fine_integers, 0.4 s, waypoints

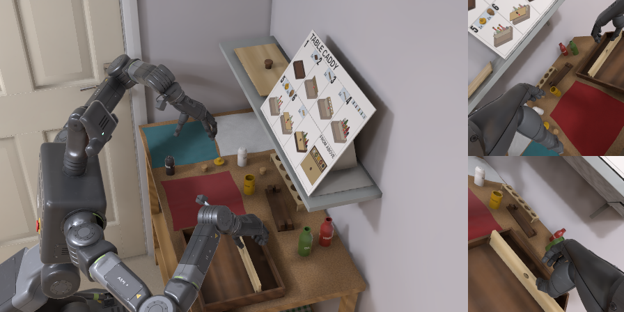R 531 -239 115, 12 4 -99, 94 32 13, 33, tips 15 22 124, 21 71 126, 4 71 125, -12 72 122, -28 73 109. L 459 134 243, 0 0 -100, -93 37 0, 96, tips 15 12 123, 21 -106 124, 4 -106 125, -13 -107 122, -28 -104 102. Base. Camera 123 -1398 1468, 23 73 -64, 96 -28 2
53056,-23932,11501,17886,24850,1551,3349,1521,2231,12412,2123,7105,12559,407,7056,12519,-1231,7153,12168,-2800,7339,10950,45928,13424,24349,-17672,25970,40,9600,1503,1197,12309,2111,-10564,12424,399,-10617,12530,-1256,-10690,12154,-2815,-10436,10223,0,0,0

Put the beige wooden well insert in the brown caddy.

54015,-22275,15445,10897,26331,1682,3345,1523,2242,12413,2120,7104,12557,403,7047,12560,-1214,7113,12168,-2794,7358,10950,45933,13407,24344,-17673,25972,41,9600,1501,1194,12310,2112,-10562,12425,399,-10616,12531,-1257,-10692,12153,-2817,-10434,10224,-2,6,2
